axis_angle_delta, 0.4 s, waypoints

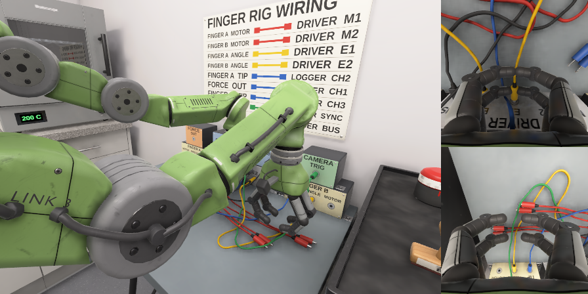R 474 -243 61, 0 0 -100, 1 100 0, 21, tips 19 -18 131, 18 18 131, -18 18 131, -18 -18 131. L 631 -5 21, 2 -1 -100, 1 100 -1, 0, tips 19 7 131, 18 -5 131, -18 -10 129, -18 11 130. Base. Camera 86 -402 370, 73 61 -32, 65 -76 1

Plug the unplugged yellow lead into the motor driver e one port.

right position: 0.4 0.0 -0.2; rotation: 0.01 0.93 -0.36 0.3; gripper: 2.1; thumb: 0.0 0.0 0.0; index: 0.0 0.1 0.0; middle: 0.0 0.1 0.0; ring: 0.0 0.0 0.0
left position: 0.3 0.0 -0.3; rotation: 0.31 0.95 -0.11 1.4; thumb: 0.0 -1.7 -1.4; index: 0.0 2.6 -2.2; middle: 0.0 2.5 -1.8; ring: 0.0 -2.6 -1.9
base: 0.0 -0.1 0.0
